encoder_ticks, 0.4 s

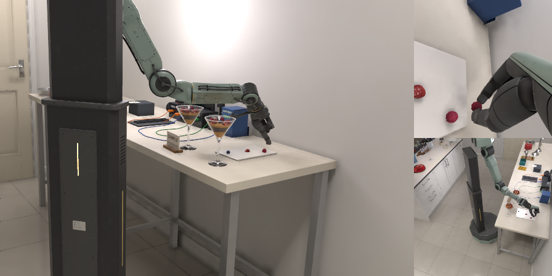R joints 69 22 68 36 -59 -97, 405 -578 58, 7 -50 -87, 99 13 1, 4, tips 19 39 149, 21 71 150, 8 52 88, -13 48 78. Torso joints 825. Base. Camera -1435 -651 478, 96 18 -23, 19 -98 5
2836,2302,2827,2457,1382,946,4,19,39,149,21,71,150,8,52,88,-13,48,78,825,0,0,2048

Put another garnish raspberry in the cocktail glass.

2837,2298,2853,2450,1363,959,2,19,40,149,21,70,150,8,52,87,-13,48,78,825,0,0,2048
